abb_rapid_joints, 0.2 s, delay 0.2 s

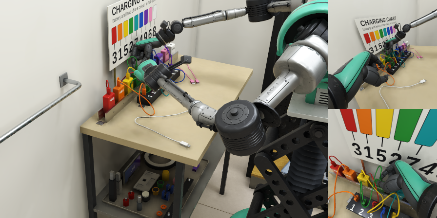R joints 74 33 -86 61 92 -25 28, 676 -105 113, 5 55 -84, 100 4 8, 0, tips 18 37 124, 16 58 125, 7 45 63, -10 43 56, -22 42 51. L joints 37 58 -47 106 100 -28 -14, 500 102 176, 7 -60 -80, -77 48 -42, 14, tips 15 -26 124, 15 -68 125, 7 -43 74, -10 -40 66, -22 -39 59. Torso joints 308. Base. Camera 23 1179 744, 33 -80 -50, -92 -40 4
T_ROB_R: MoveAbsJ [74.1,33.3,-86.5,61.5,92.0,-24.7,27.6], vmax, fine, tool0;
T_ROB_R: g_MoveTo 0.0;
T_ROB_R: Set_thumb [18.0,36.9,124.1];
T_ROB_R: Set_index [16.2,57.8,125.0];
T_ROB_R: Set_middle [6.8,45.0,62.6];
T_ROB_R: Set_ring [-10.1,43.5,55.7];
T_ROB_R: Set_little [-22.1,41.6,51.1];
T_ROB_L: MoveAbsJ [37.4,58.1,-47.1,106.4,100.0,-28.4,-13.6], vmax, fine, tool0;
T_ROB_L: g_MoveTo 14.1;
T_ROB_L: Set_thumb [14.7,-26.3,124.3];
T_ROB_L: Set_index [15.4,-67.6,125.4];
T_ROB_L: Set_middle [6.6,-43.2,74.0];
T_ROB_L: Set_ring [-9.7,-40.2,66.0];
T_ROB_L: Set_little [-21.6,-39.0,59.3];
Set_torso [308.4];
Set_base [0.0,0.0,0.0];

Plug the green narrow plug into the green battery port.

T_ROB_R: MoveAbsJ [73.2,32.5,-86.3,60.2,92.5,-24.8,26.3], vmax, fine, tool0;
T_ROB_R: Set_thumb [20.0,72.4,105.5];
T_ROB_R: Set_index [23.5,22.6,103.6];
T_ROB_R: Set_ring [-10.3,43.7,55.4];
T_ROB_R: Set_little [-21.5,41.2,51.2];
T_ROB_L: MoveAbsJ [37.6,57.8,-47.2,106.0,100.0,-28.6,-13.6], vmax, fine, tool0;
T_ROB_L: g_MoveTo 14.2;
T_ROB_L: Set_thumb [14.8,-26.7,124.2];
T_ROB_L: Set_index [15.3,-67.8,125.4];
T_ROB_L: Set_middle [6.5,-43.2,73.1];
T_ROB_L: Set_ring [-9.8,-40.2,65.9];
T_ROB_L: Set_little [-21.1,-39.8,58.8];
Set_base [0.0,0.1,0.0];
